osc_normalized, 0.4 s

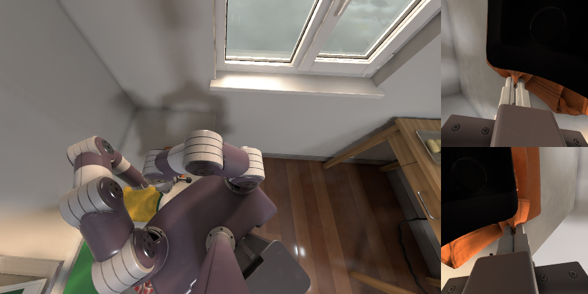R 370 -32 53, 49 -49 -72, 52 -50 70, 6. L 459 63 53, 54 -44 -72, -50 52 -69, 5. Base. Camera -8 -37 891, 35 -27 -90, -61 -79 0

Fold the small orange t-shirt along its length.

[0.004, 0.007, -0.036, -0.062, -0.064, -0.002, 0.89, 0.005, 0.010, -0.041, -0.119, -0.012, -0.034, 1.00, 0.000, 0.000, 0.000]
